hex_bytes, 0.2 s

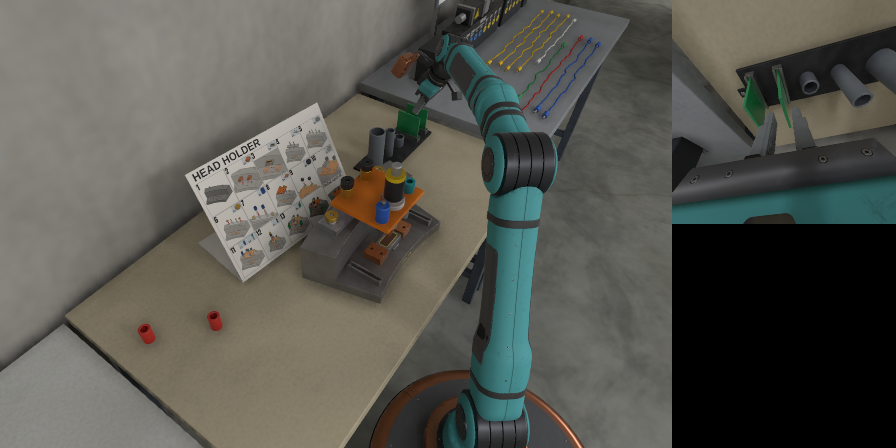R 269 817 1306, -29 93 21, -59 0 -81, 22. Base. Camera 949, 0 72 70, 100 -1 0

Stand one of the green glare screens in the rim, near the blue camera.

81C7FC8418028177E1CBC800800800
